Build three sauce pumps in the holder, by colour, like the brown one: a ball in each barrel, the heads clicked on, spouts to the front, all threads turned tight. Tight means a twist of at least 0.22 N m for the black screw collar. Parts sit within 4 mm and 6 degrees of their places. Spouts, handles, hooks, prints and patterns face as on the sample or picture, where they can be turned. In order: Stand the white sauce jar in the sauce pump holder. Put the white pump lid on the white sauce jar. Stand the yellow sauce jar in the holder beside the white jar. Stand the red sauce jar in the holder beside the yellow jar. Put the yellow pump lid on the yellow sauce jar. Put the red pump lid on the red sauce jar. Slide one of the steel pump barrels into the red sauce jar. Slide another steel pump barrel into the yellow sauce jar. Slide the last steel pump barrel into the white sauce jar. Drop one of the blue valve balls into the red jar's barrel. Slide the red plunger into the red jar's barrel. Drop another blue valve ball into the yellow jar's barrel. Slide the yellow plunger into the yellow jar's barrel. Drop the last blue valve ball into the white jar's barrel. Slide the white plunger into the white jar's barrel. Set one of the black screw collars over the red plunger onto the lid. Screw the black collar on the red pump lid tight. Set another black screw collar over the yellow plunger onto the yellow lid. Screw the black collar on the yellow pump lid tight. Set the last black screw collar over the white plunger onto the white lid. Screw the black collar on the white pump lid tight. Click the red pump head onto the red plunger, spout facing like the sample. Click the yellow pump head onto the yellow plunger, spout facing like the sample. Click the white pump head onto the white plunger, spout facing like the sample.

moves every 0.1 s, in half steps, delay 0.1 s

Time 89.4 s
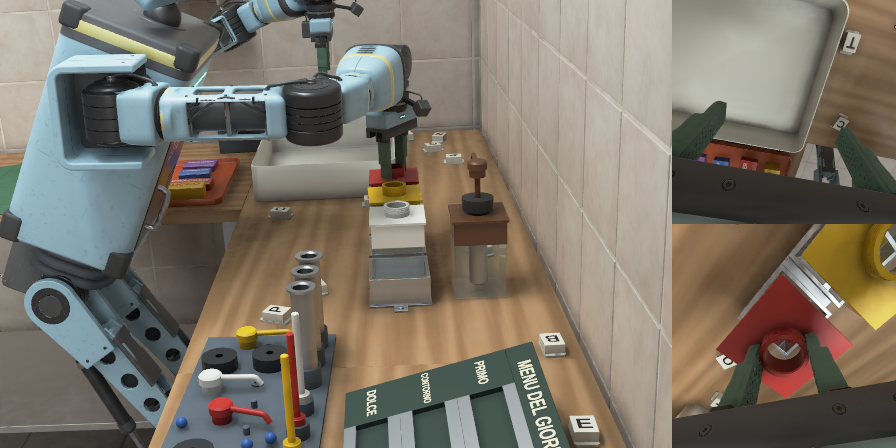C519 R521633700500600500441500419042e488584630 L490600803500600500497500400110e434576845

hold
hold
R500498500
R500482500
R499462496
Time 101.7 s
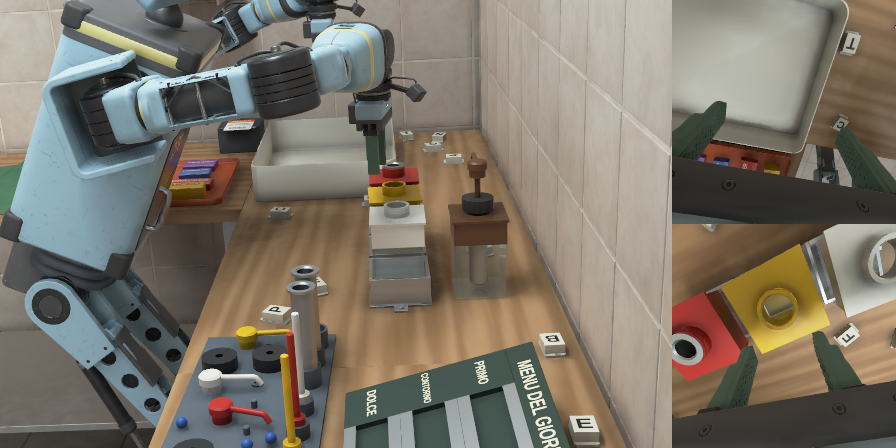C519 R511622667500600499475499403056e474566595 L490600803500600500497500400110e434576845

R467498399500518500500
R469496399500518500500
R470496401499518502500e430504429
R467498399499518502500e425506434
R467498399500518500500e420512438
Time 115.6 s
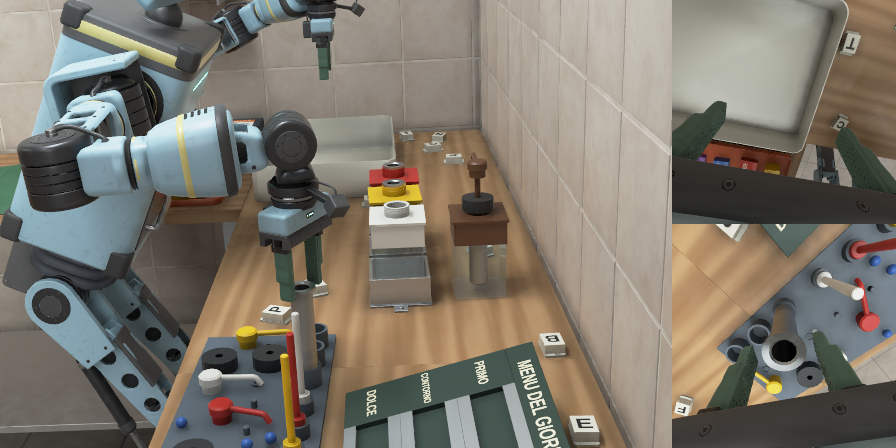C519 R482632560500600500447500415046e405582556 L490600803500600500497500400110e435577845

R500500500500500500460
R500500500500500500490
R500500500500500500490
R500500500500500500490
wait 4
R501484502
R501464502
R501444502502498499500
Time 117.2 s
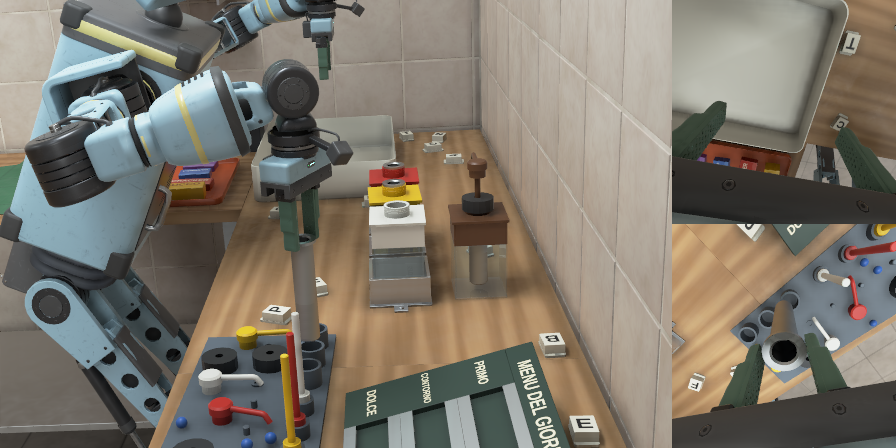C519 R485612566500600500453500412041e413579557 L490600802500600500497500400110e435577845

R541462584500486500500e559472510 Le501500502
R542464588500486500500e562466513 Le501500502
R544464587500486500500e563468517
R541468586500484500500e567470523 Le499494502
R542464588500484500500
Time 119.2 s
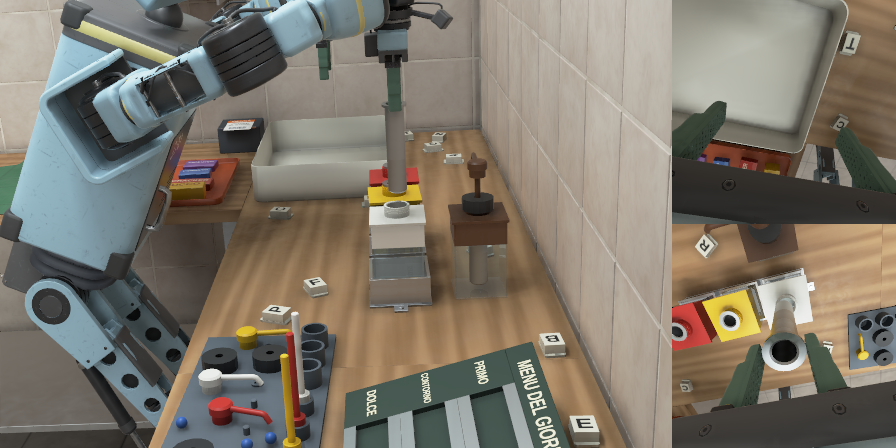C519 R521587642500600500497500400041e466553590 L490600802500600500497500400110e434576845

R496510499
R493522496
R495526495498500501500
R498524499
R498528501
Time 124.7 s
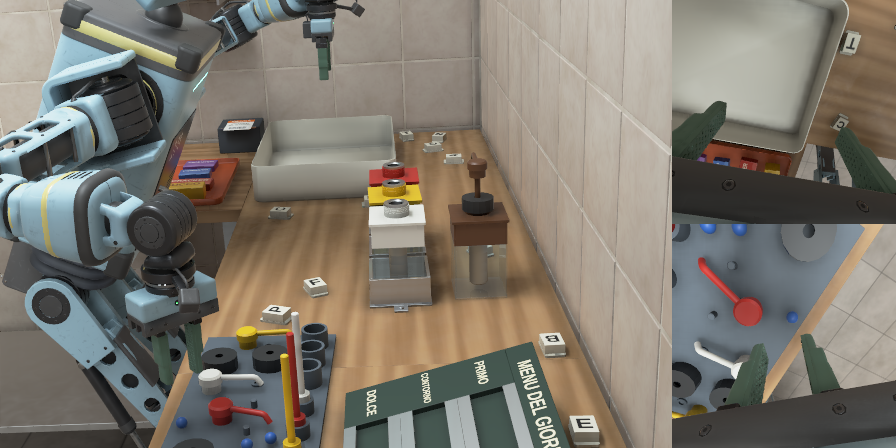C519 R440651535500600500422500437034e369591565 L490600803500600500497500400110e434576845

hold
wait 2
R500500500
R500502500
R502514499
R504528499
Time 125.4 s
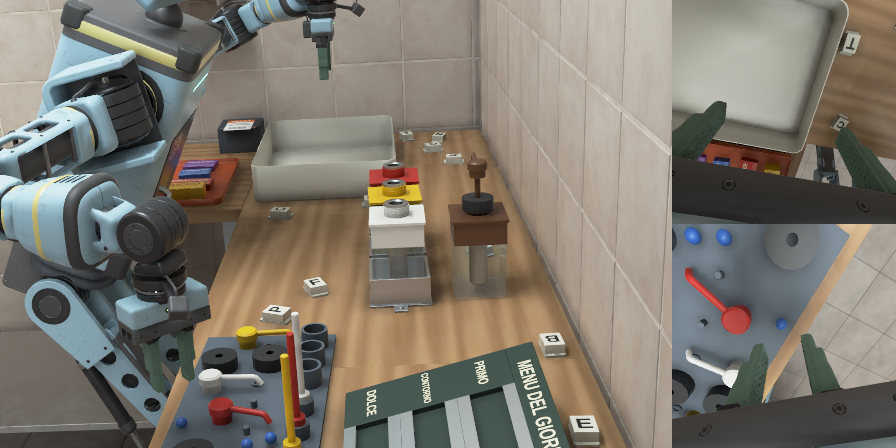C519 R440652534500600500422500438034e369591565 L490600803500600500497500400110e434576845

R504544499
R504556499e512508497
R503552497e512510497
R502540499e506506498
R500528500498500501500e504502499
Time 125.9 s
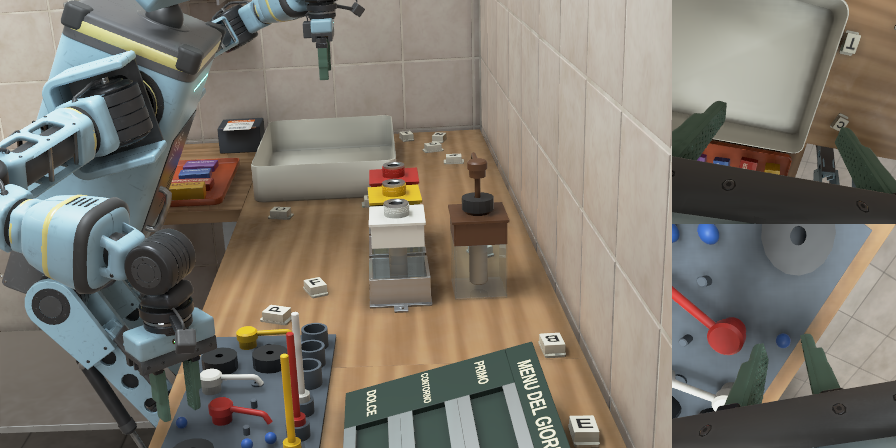C519 R441664533500600500422500438034e372592564 L490600802500600500497500400110e434576845

R498520501
hold
R500502500
hold
hold
R500500500500500500466
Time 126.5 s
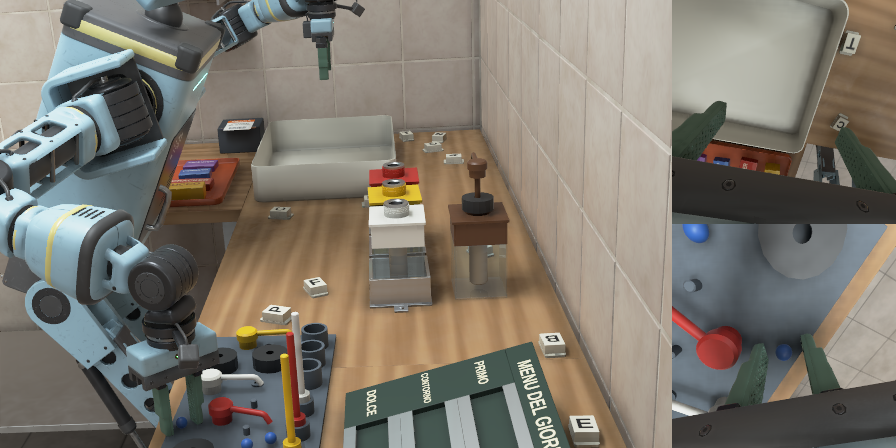C519 R441668533500600500422500438034e372592564 L490600803500600500497500400110e434576845

hold
hold
hold
hold
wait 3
R500482500
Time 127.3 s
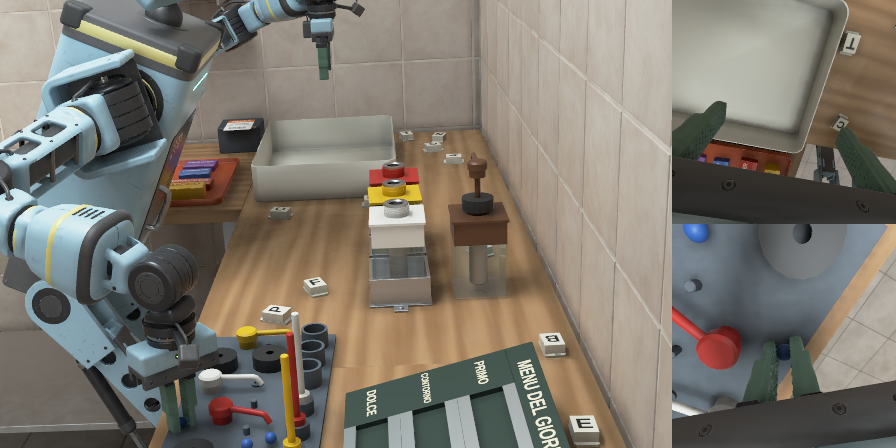C519 R441668533500600500422500438013e372592564 L490600803500600500497500400110e434576845

R500464500500498500500
R501444504500496500500e488494503
R505432509502492499500e487500506
R514430527502490499500
R526438549500488500500
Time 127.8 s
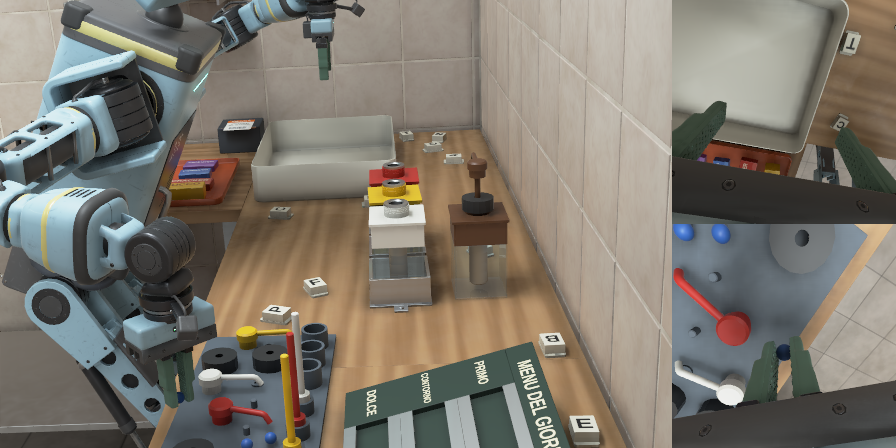C519 R441654535501600500424500435013e370591565 L490600803500600500497500400110e434576845

R537458571501488502500e511494495
R543476585500488500500e518498491
R549482592500486500500e525494487
R548484595500486500500e535494486
R548484595502486499500e543494484
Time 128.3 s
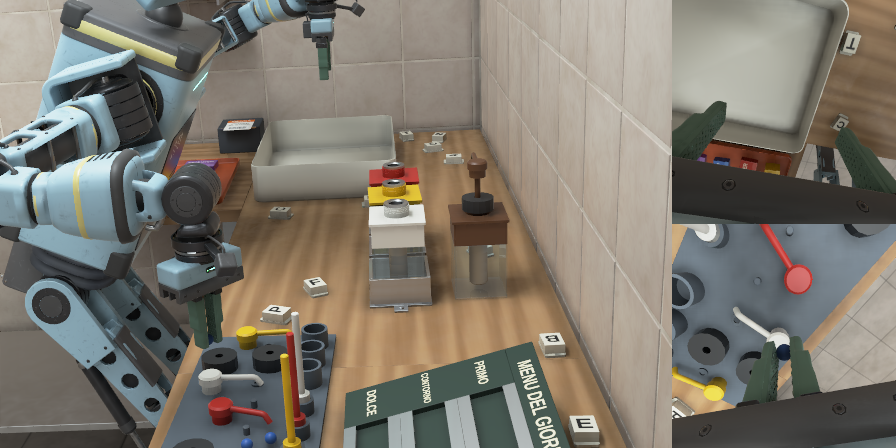C519 R452645557500600499433499426013e376589562 L490600803500600500497500400110e434576845

R548484595502486499500e555492482
R547484593500488500500e561486481
R548484595500488500500e570486482
R550484594502486499500
R550484594502486499500
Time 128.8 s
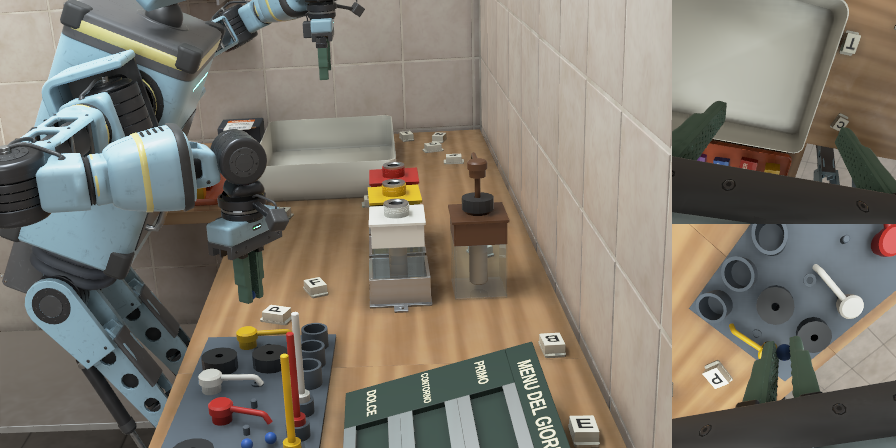C519 R465641583500600499443499418013e394586557 L490600803500600500497500400110e434576845

R548484596502486499500
R548484595500486500500
R548484595500486500500
R548484595502488499500
R548482596502488499500e614468528
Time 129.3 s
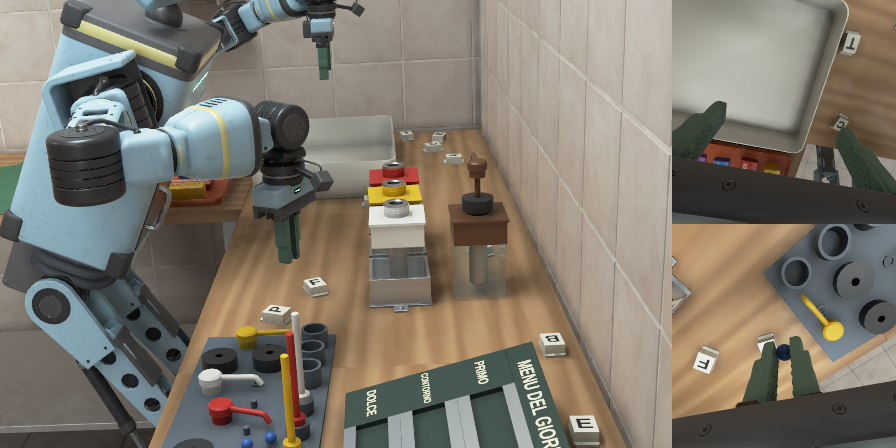C519 R477636609500600499454499411013e423579558 L490600803500600500497500400110e434576845

R548484595500486500500e610466535
R547484593500486500500e606472545
R548484595502486499500e600474552
R548482596501486498500
R548482595501488498500
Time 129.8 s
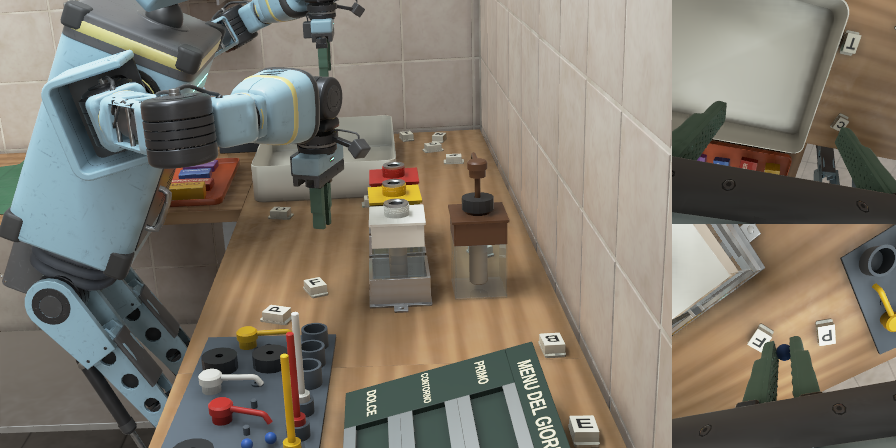C519 R490632635500600500466500406013e452571571 L490600803500600500497500400110e434576845

R546486595500488500500
R545484593500486500500e576478576
R548484595502486499500
R547482593502486499500
R545482593500486500500
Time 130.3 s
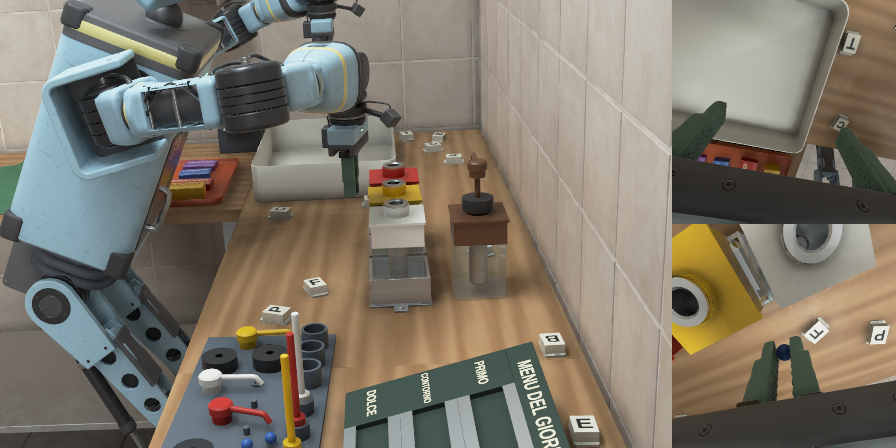C519 R503628662500600500478500402013e473567593 L490600803500600500497500400110e434576845

R545484593499486498500
R546484595499488498500
R547484593502488499500e535488594
R544484589502486499500e529492594
R540486582501488498500e523500587
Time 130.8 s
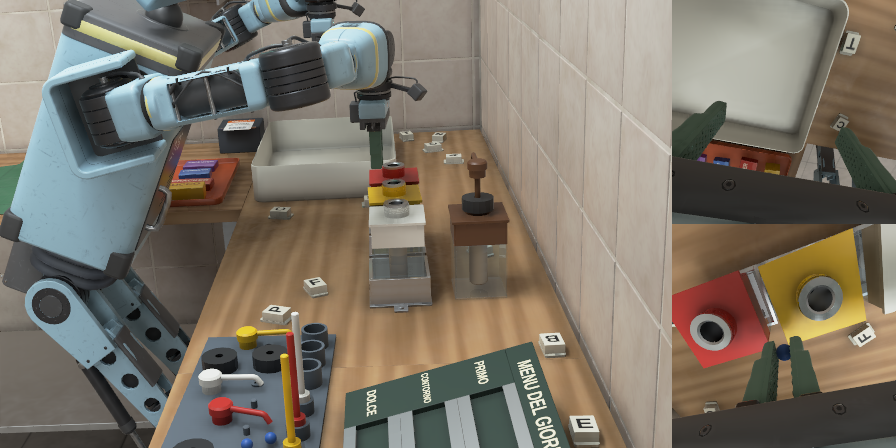C519 R516623687499600500491500400013e484564619 L490600803500600500497500400110e434576845

R531492564499492498500e514500571
R522490541500494500500
R511494518
hold
R500500500
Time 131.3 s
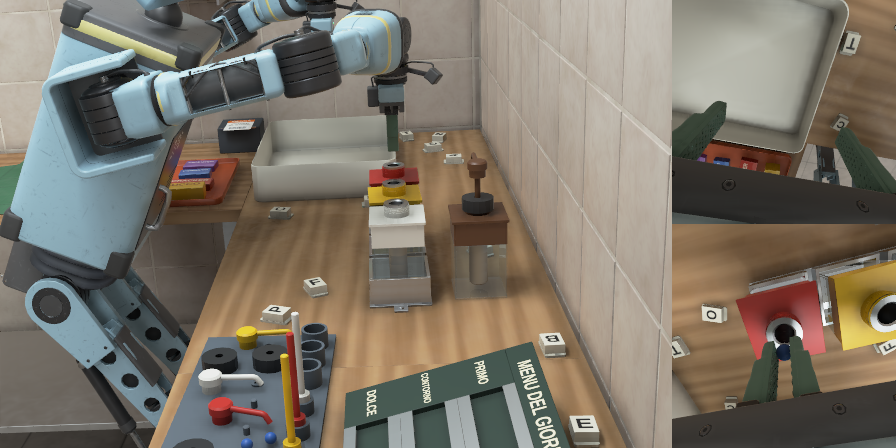C519 R522621700499600500497500400013e487565631 L490600803500600500497500400110e434576845

hold
hold
R499510498
R499518498
R499524498
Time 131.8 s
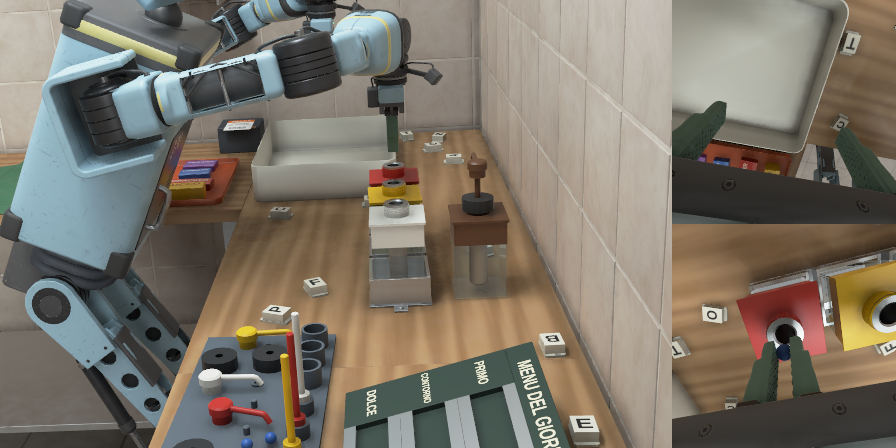C519 R521622700500600500497500400013e487566631 L490600803500600500497500400110e434576845

R500522500
R500520500
R500516500
R500510500
R500504500500500500511
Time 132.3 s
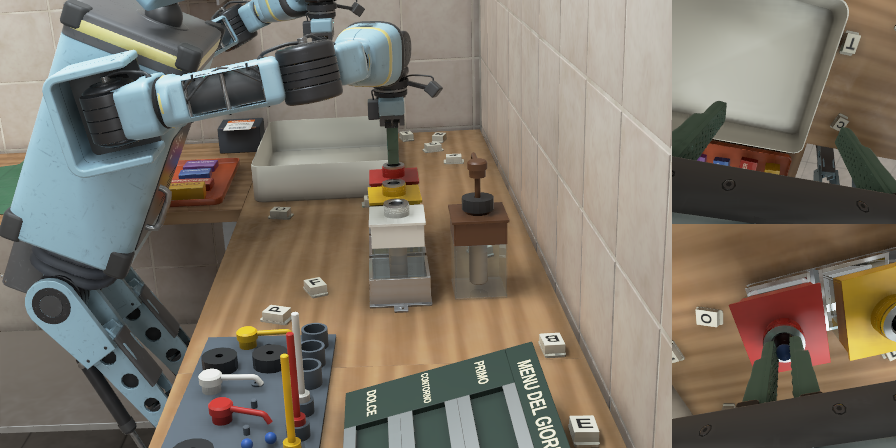C519 R521628700500600500497500400013e487568630 L490600803500600500497500400110e434576845

R500500500
hold
hold
hold
hold
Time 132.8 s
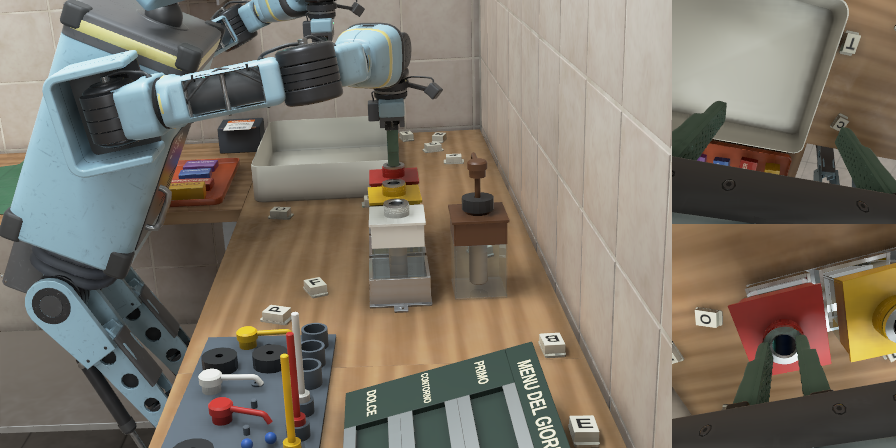C519 R521628700500600500497500400024e487568630 L490600803500600500497500400110e434576845

hold
hold
R499484496
R498470486500502500508
R490474457500508500500
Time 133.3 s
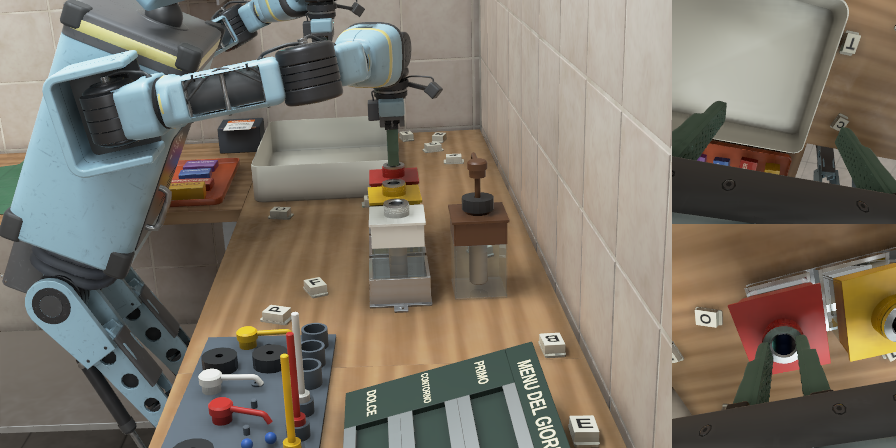C519 R521625699500600500497500400024e487567629 L490600803500600500497500400110e434576845

R481488424500510500500
R476496403500512500500
R475498397500514500500
R475500397500514500500e460494403
R475500397500514500500e456494411
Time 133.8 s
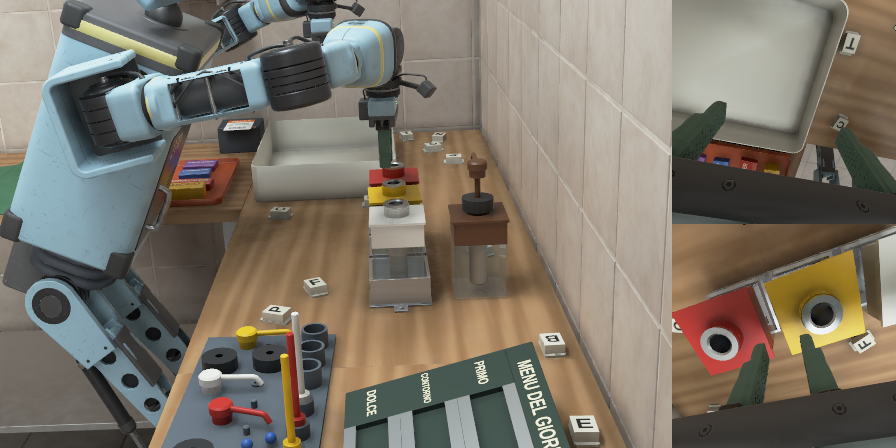C519 R516623676500600500485500401032e479565604 L490600802500600500497500400110e434576845

R475500397500512500500e450502412
R475500397501512502500e445506416
R475498397499514502500
R474502395498514501500
R474502395500512500500
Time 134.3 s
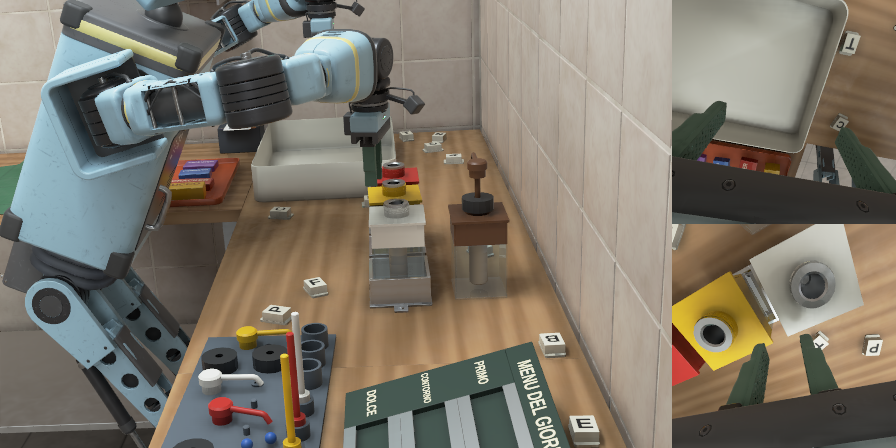C519 R509623648500600500473500404032e463567581 L490600802500600500497500400110e434576845

R474500395500512500500
R475500397498514501500e427510442
R475500399499514502500e427508450
R475500397501514502500
R474500395500514500500
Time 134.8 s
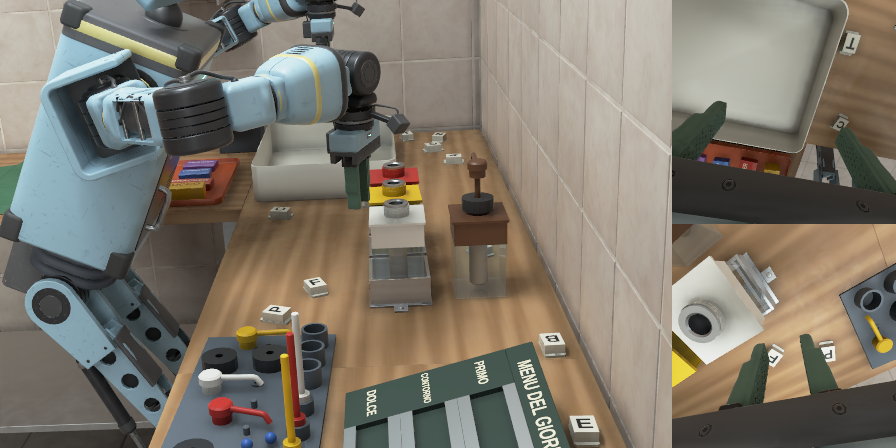C519 R502623619500600500461500408032e443571566 L490600803500600500497500400110e434576845

R474502395498512501500
R475502397498512501500
R473502398500514500500
R472500396500514500500
R475500397498514501500
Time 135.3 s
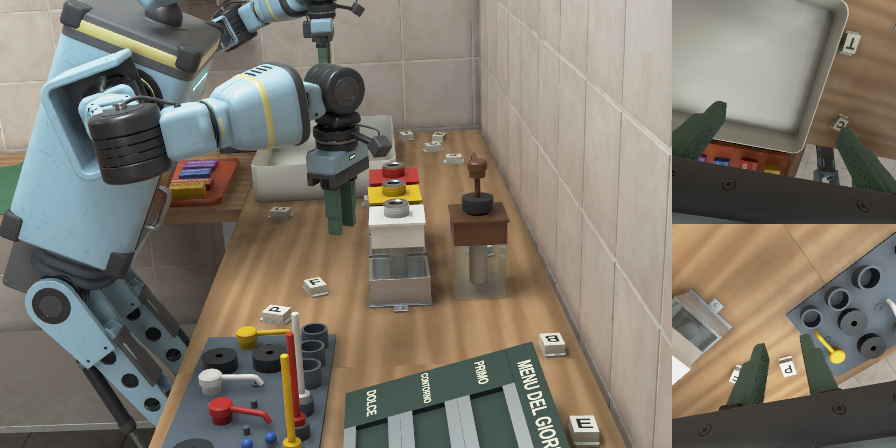C519 R496623590500600500450500414032e423577558 L490600803500600500497500400110e434576845

R475500397498514501500
R474500395500512500500
R475500397500512500500
R473502399500514500500
R473502398498514501500
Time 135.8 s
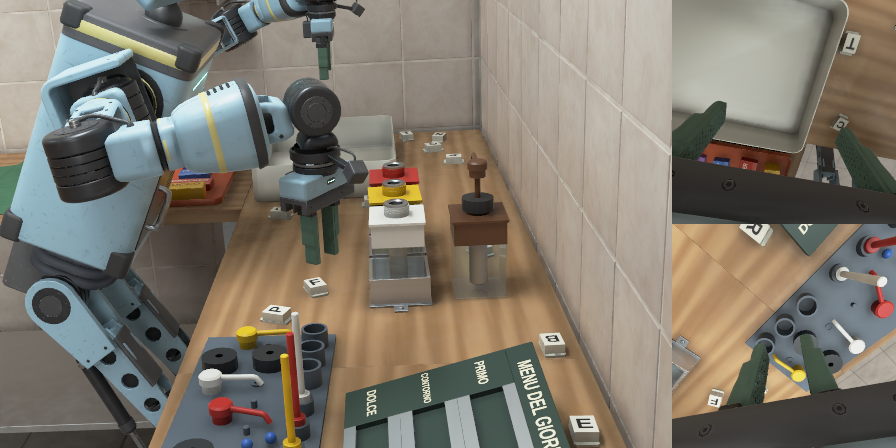C519 R489623561500600500439500421032e411580556 L490600803500600500497500400110e434576845

R475500397498512501500
R475500397500512500500
R476502403500514500500
R479500412498512501500
R483500432498508501500
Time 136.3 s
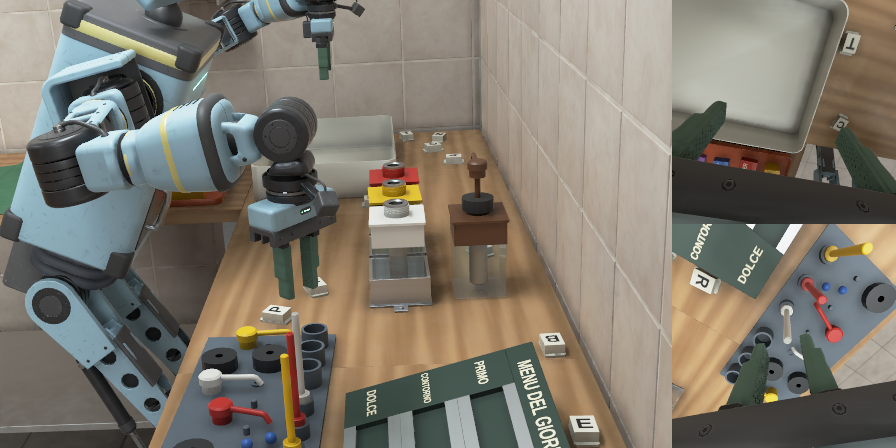C519 R482623534500600501430500429032e409580556 L490600803500600500497500400110e434576845

R489500455498506501500
R496500478
R500500494
hold
hold
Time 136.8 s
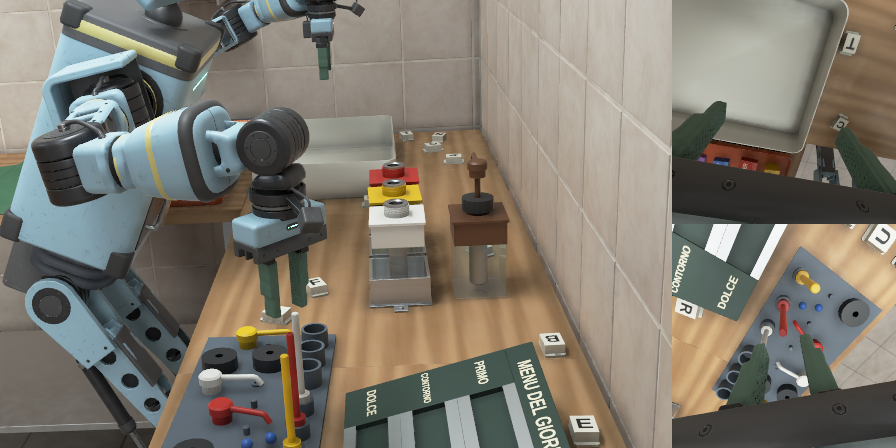C519 R480623525499600500427500431032e410580556 L490600803500600500497500400110e434576845

R502516499
R502534499
R502548499
R502554499
R500552500
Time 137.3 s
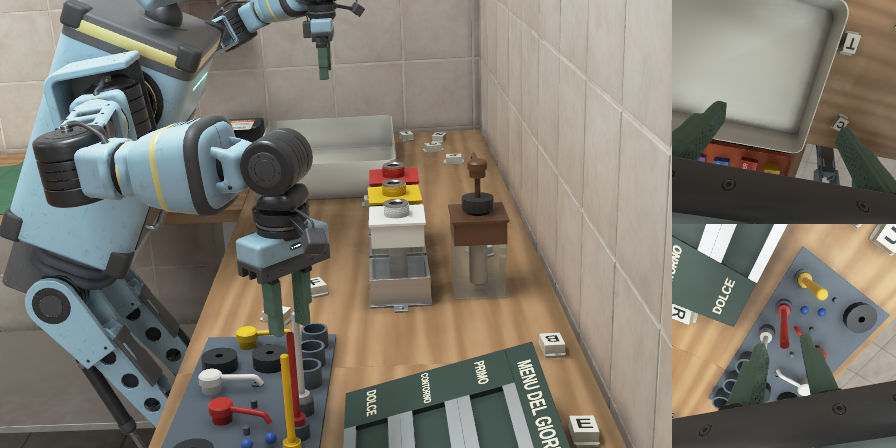C519 R481633525499600500427499431032e410581556 L490600803500600500497500400110e434576845

R500546500499500498500
R500534500
R499522498
R499510498
hold
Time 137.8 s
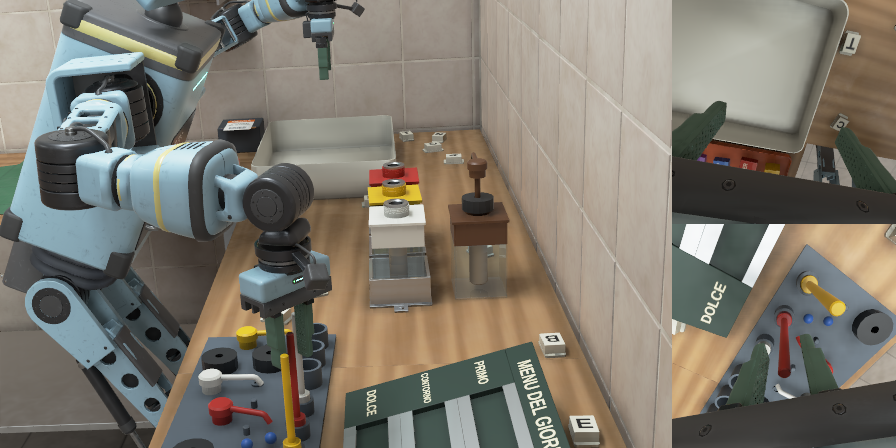C519 R481641525500600500427500431032e410582556 L490600803500600500497500400110e434576845

hold
R500500500500500500468
hold
hold
hold
hold
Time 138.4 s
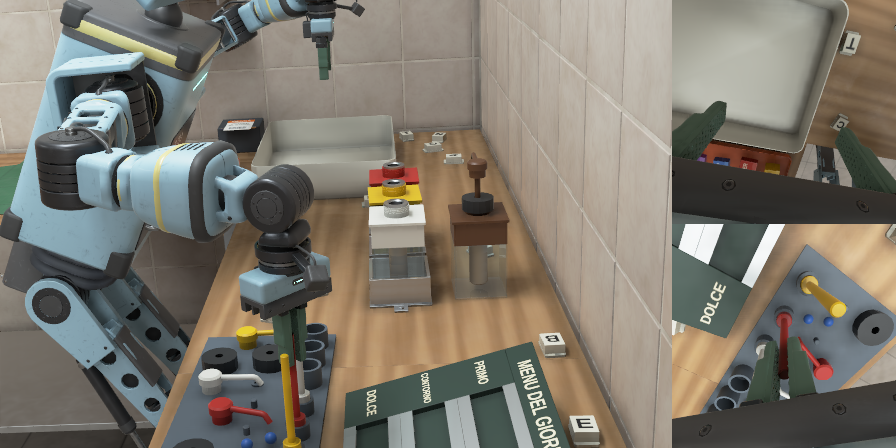C519 R481641525500600500427500431009e410582556 L490600803500600500497500400110e434576845

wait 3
R500482500
R501462502
R499442502500498500500
R498430501500496500500
R500426500501494502500
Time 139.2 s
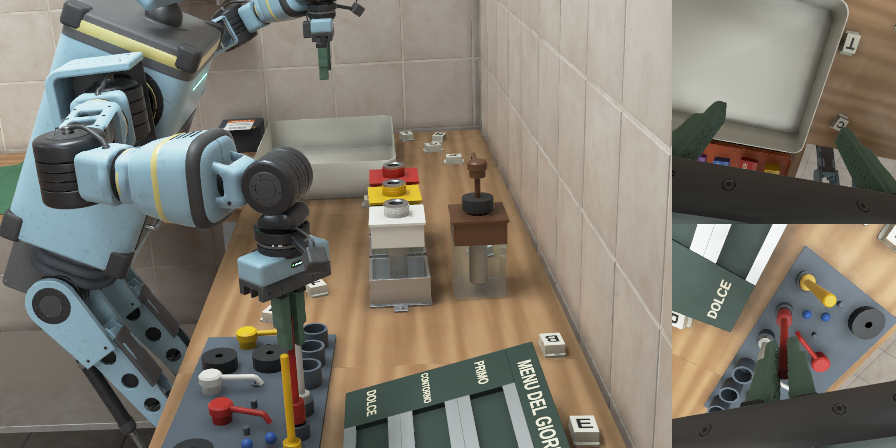C519 R481631525500600500428500431009e409581556 L490600803500600500497500400110e434576845

R501426502502494501500
R501426502500492500500
R500426500500492500500
R501424502500492500500
R501428504500492500500
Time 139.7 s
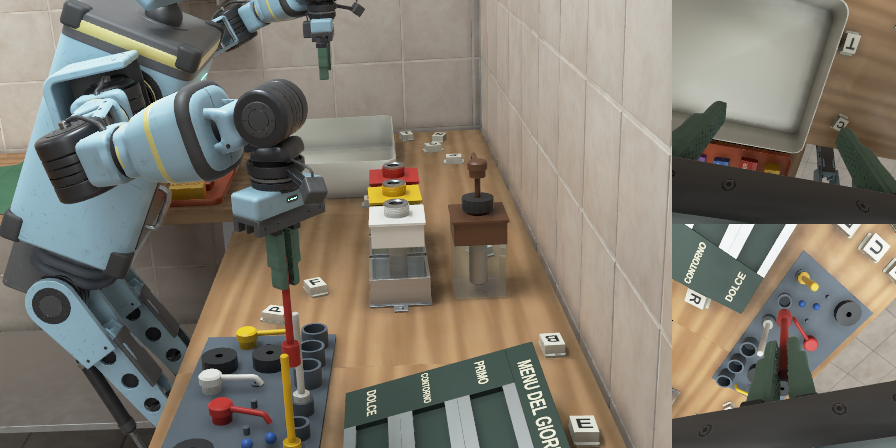C519 R481610525500600500433500426009e414578557 L490600803500600500497500400110e434576845

R503448510500494500500
R504468515501496502500
R505478517501496502500
R505478517500496500500
R507478519500496500500
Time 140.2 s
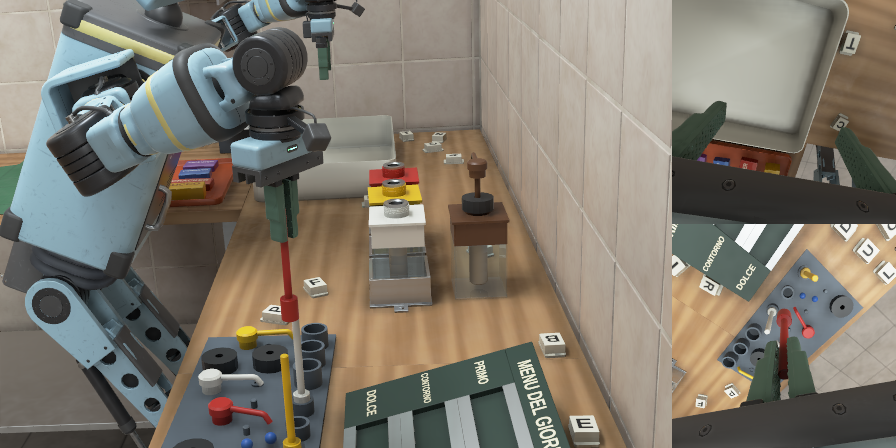C519 R481599528500600500437500423009e417576557 L490600803500600500497500400110e434576845

R509480531500496500500
R516484562500492500500e490484501 Le501500502
R522492591502490499500e492492502
R526496605502490499500
R526500607500488500500
